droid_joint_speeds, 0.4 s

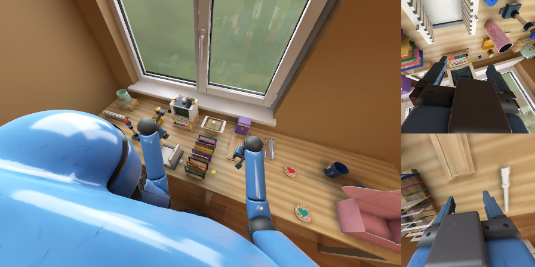R joints -27 17 98 -1 -105 24, 516 3 137, 17 6 -98, 5 -100 -5, 67. L joints 39 0 137 1 -103 135, 398 469 244, 44 34 -83, 1 92 38, 94. Torso joints 684. Base. Camera 96 37 842, 53 29 -80, 48 -88 0

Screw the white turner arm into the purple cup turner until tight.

[0.30, -0.92, 0.71, -0.05, 0.81, -0.45, 0.57, 0.00, 0.00, 0.00, 0.00, 0.00, 0.00, 0.00, 0.000, 0.000, 0.000, 0.000]
